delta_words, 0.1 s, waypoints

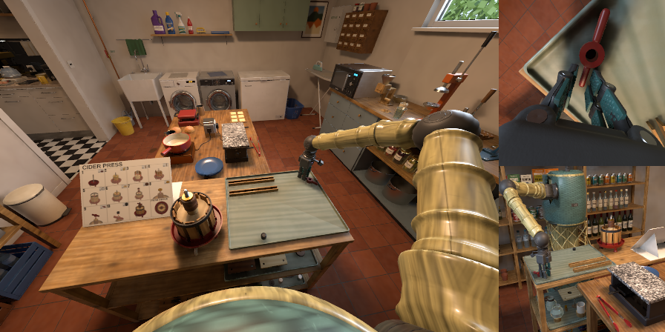R 334 707 753, 0 100 0, -70 0 -71, 23. Base. Head -8 40. Camera 738, 0 64 77, 100 0 0

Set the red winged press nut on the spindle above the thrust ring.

R down 1 near 1 tipaway 1 cw 1 close 23 B500500500 E501500
